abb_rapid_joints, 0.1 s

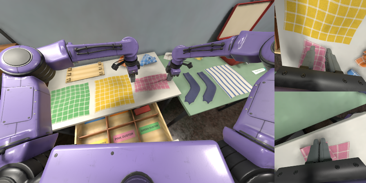R joints 133 25 22 93 -26 -61 -51, 544 -248 132, 1 0 -100, -100 -7 -1, 7. L joints 111 19 73 89 -41 -96 21, 497 19 203, 0 0 -100, 97 26 0, 30. Torso joints 691. Base. Camera 118 -2 651, 53 -2 -85, -3 -100 0
T_ROB_R: MoveAbsJ [132.8,24.5,21.8,93.0,-25.9,-61.0,-50.7], vmax, fine, tool0;
T_ROB_R: g_MoveTo 6.7;
T_ROB_L: MoveAbsJ [110.6,18.6,72.9,89.5,-41.0,-96.4,20.6], vmax, fine, tool0;
T_ROB_L: g_MoveTo 30.2;
Set_torso [691.3];
Set_base [0.0,0.0,0.0];

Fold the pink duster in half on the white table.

T_ROB_R: MoveAbsJ [132.5,24.5,21.7,92.9,-26.1,-60.8,-50.7], vmax, fine, tool0;
T_ROB_R: g_MoveTo 1.9;
T_ROB_L: MoveAbsJ [110.5,18.5,72.9,89.3,-40.9,-96.5,20.6], vmax, fine, tool0;
Set_base [0.1,0.0,0.0];
